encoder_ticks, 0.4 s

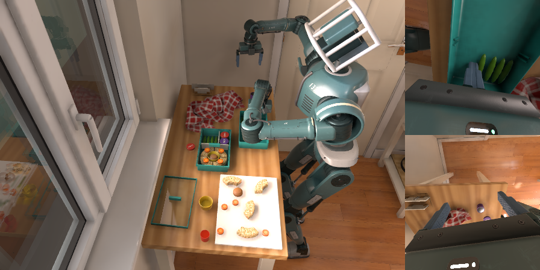R joints 121 84 -109 115 -83 100 -70, 359 -402 153, 0 -1 -100, -98 -19 1, 110. L joints 78 -1 -92 102 -102 91 13, 306 -90 18, 0 0 -100, 100 0 0, 0. Torso joints 416. Base. Camera 438 1136 1099, 9 -71 -70, -100 -10 -3
3423,3007,806,3360,1107,3182,1252,110,2939,2042,998,3211,887,3079,2194,0,416,0,0,2048

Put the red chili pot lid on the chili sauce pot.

3423,3007,805,3360,1107,3182,1251,110,2942,2044,1001,3202,889,3078,2184,0,416,0,0,2048
